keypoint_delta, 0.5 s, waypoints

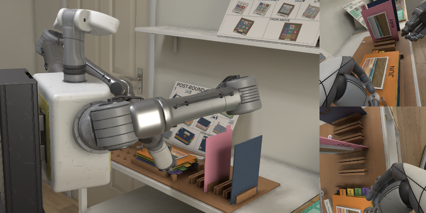R 54 575 1467, 15 29 95, 34 88 -32, 12, tips 16 36 134, 24 65 135, 6 64 135, -12 65 131. L -50 591 1673, -5 98 -21, -98 0 21, 4, tips 17 -36 123, 19 -65 124, 7 -48 73, -11 -45 65. Base. Camera 697, 1 26 97, 100 -3 0

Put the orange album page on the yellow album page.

R513394478540579463551550449t500500500i501500500m500500500r500501500 L500500500504500498495500500t500496499i501504498m500500500r500500500 B500500500
